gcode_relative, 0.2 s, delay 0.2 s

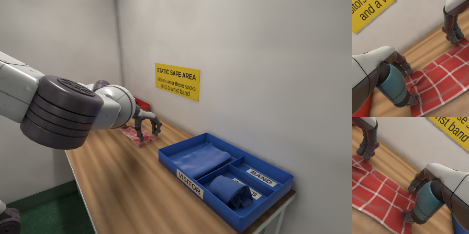R 711 -84 34, 10 2 -99, 99 13 10, 59, tips 22 18 153, 29 98 155, 5 98 154. L 703 105 37, 10 0 -99, -99 5 -10, 58, tips 21 -19 153, 30 -97 155, 6 -97 155. Base. Camera 294 -886 477, 56 75 -36, 80 -59 1

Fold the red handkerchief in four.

T1 G91 G1 X3.6 Y0.4 Z-0.4 A0.1 B0.7 C0.0 S58.9
T2 G91 G1 X3.7 Y0.8 Z-0.4 A0.0 B0.9 C-0.5 S58.5
